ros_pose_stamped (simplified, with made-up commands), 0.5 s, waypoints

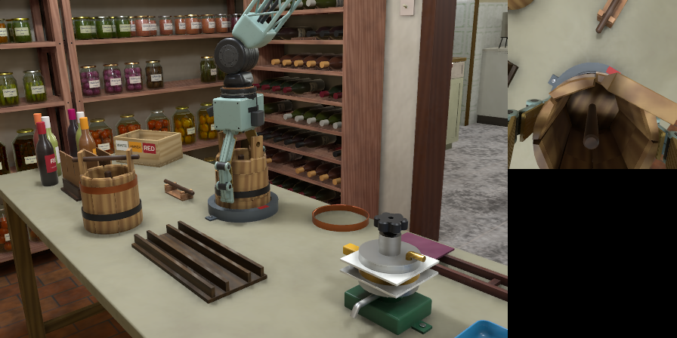R 925 202 837, -1 1 -100, 14 -99 -1, 142. Base. Camera 172 1146 1243, 58 -76 -28, -80 -59 -4
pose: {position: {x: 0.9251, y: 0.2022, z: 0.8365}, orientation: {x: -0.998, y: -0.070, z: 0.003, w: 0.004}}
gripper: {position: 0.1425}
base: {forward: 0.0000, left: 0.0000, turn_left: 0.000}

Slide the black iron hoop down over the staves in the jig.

pose: {position: {x: 0.9265, y: 0.2021, z: 0.8352}, orientation: {x: -0.978, y: -0.209, z: 0.005, w: 0.001}}
gripper: {position: 0.1576}
